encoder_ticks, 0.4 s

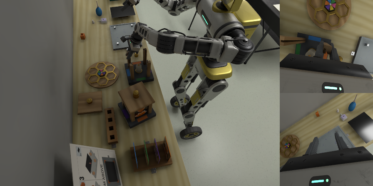R joints 11 42 17 119 -150 92 22, 468 -450 257, 67 -24 -71, -34 -94 0, 54. L joints 93 -14 -117 69 -102 64 93, 489 -117 129, 40 2 -91, 5 -100 0, 20. Torso joints 474. Base. Camera 543 707 972, -8 -53 -84, -99 16 -1
2175,2528,2236,3399,347,3092,2302,54,3110,1891,715,2832,885,2780,3105,20,474,0,0,2048

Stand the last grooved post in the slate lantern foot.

2174,2528,2236,3399,347,3091,2302,54,3106,1892,714,2828,888,2779,3100,33,474,0,0,2048
